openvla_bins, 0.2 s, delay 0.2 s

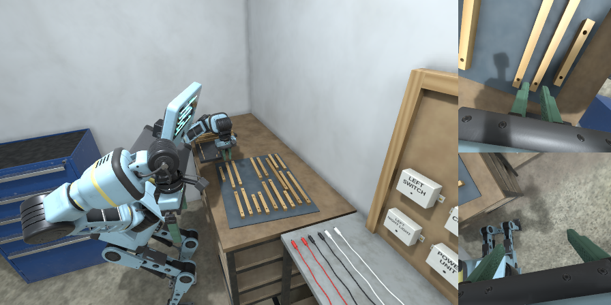R -136 190 647, 9 86 50, 4 50 -87, 110. L -11 29 1328, 9 86 51, -94 24 -25, 21. Base. Camera 759, -8 -86 -50

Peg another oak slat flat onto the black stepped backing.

128 128 128 128 128 128 255 130 144 127 129 134 133 48 128 128 128
